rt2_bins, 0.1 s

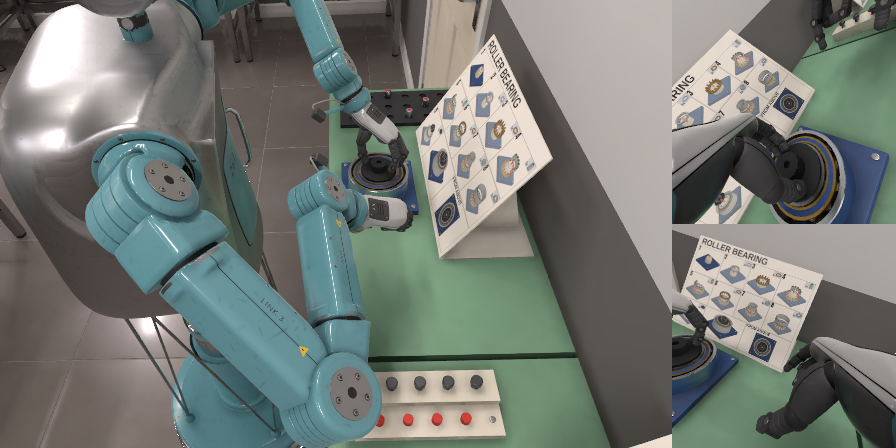R 372 -78 976, 8 41 -91, 99 -17 0, 50, tips 15 3 124, 15 91 125, 6 44 74. L 420 138 935, 0 0 -100, -82 57 0, 47, tips 16 -16 124, 21 -78 125, 4 -78 125. Base. Camera 209 -642 1637, 9 66 -75, 98 -18 -4

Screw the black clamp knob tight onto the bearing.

0 128 128 128 128 128 128 124 128 128 128 128 128 128 128 128 128 128 128 128 129 129 153 130 128 128 128 128 128 128 128 128 128 128 128 128
